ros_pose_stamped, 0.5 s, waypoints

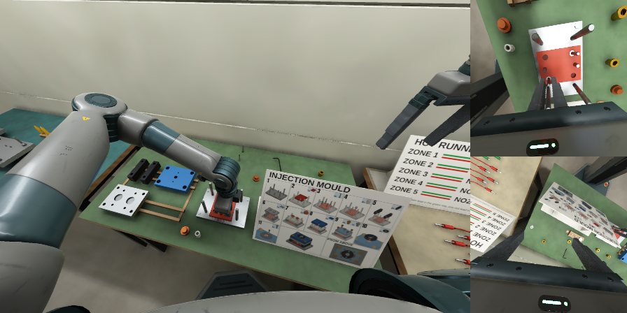R 392 -490 1263, 0 0 -100, 0 100 0, 128. L 394 -8 930, 0 0 -100, 94 -33 0, 16. Base. Camera 134 -10 1542, 67 -6 -74, -10 -100 0
right_pose: {position: {x: 0.3924, y: -0.4904, z: 1.2629}, orientation: {x: 0.000, y: -1.000, z: -0.001, w: 0.001}}
right_gripper: {position: 0.1280}
left_pose: {position: {x: 0.3937, y: -0.0080, z: 0.9299}, orientation: {x: -0.816, y: -0.578, z: 0.000, w: 0.001}}
left_gripper: {position: 0.0163}
base: {forward: 0.0000, left: 0.0000, turn_left: 0.000}

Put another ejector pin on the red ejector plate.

right_pose: {position: {x: 0.3918, y: -0.4903, z: 1.2627}, orientation: {x: 0.000, y: -1.000, z: -0.001, w: 0.001}}
left_pose: {position: {x: 0.4496, y: -0.0219, z: 0.9894}, orientation: {x: -0.816, y: -0.578, z: 0.000, w: 0.000}}
